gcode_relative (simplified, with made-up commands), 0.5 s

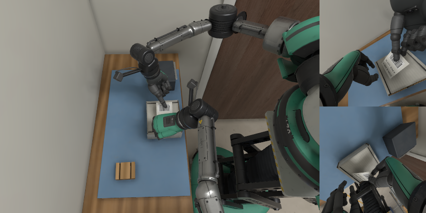R 436 -155 134, -50 60 -62, 8 -68 -73, 0, tips 16 42 124, 16 53 125, 7 44 66, -10 42 59, -22 40 53. L 435 -67 114, 2 -14 -99, -99 -10 0, 10, tips 15 -29 124, 15 -65 126, 6 -43 74, -10 -40 66, -22 -39 60. Base. Camera 437 240 799, 2 -50 -87, -100 -6 1

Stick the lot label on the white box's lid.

T1 G91 G1 X-0.2 Y0.6 Z-0.8 A0.0 B0.0 C0.0 S0.3
T2 G91 G1 X0.0 Y0.0 Z0.0 A0.0 B0.0 C0.0 S9.6
